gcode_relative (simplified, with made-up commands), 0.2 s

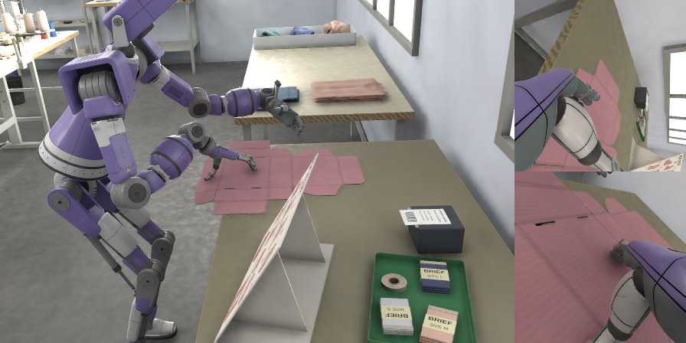R 395 6 793, 8 1 -100, 92 37 8, 96, tips 14 -37 105, 21 130 107, 4 129 109, -13 131 104. L 601 240 914, -2 -99 14, -82 10 57, 96, tips 15 12 123, 21 -104 125, 4 -106 126, -13 -107 122. Base. Camera 627 -1618 1579, -8 90 -43, 100 6 -5

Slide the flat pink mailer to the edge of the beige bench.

T1 G91 G1 X0.4 Y0.1 Z1.7 A-0.2 B-4.3 C0.1 S96.0
T1 M100 (thumb) 0.7 1.0 -0.3
T2 G91 G1 X3.4 Y-0.6 Z-5.9
